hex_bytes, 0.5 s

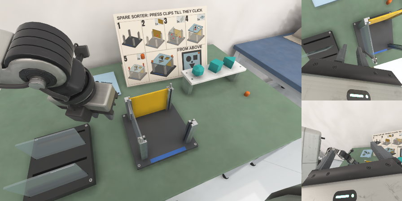R 185 -63 144, -81 7 59, 58 25 77, 110. L -123 296 221, 5 96 29, 99 -1 -16, 30. Base. Head -14 48. Camera 460, 0 74 67, 100 0 0

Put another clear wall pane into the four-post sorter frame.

8008008008008008000006ED5967DE6CD801C31B91800800800800800
